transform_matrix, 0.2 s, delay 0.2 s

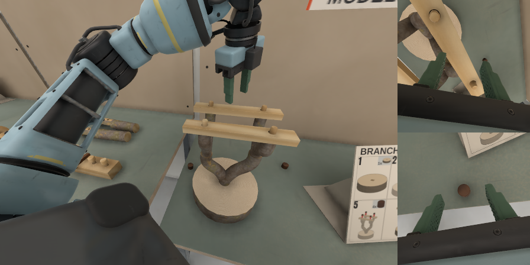R 502 -235 85, 51 33 -80, 54 -84 0, 65. L 549 214 386, 25 3 -97, 96 -15 24, 54. Base. Head 41 36. Camera 208 57 514, 61 53 -59, 66 -75 0
right matrix: 0.668 0.541 0.511 0.502 0.433 -0.841 0.325 -0.235 0.606 0.004 -0.796 0.085; gripper: 0.065
left matrix: 0.140 0.959 0.248 0.549 0.988 -0.150 0.025 0.214 0.062 0.242 -0.968 0.386; gripper: 0.054
base: 0.000 0.000 0.000
head: 0.716 0.629

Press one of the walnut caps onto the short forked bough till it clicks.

right matrix: 0.668 0.549 0.502 0.498 0.442 -0.836 0.326 -0.237 0.598 0.004 -0.801 0.071
left matrix: 0.498 0.774 0.391 0.551 0.830 -0.556 0.043 0.215 0.251 0.303 -0.919 0.387
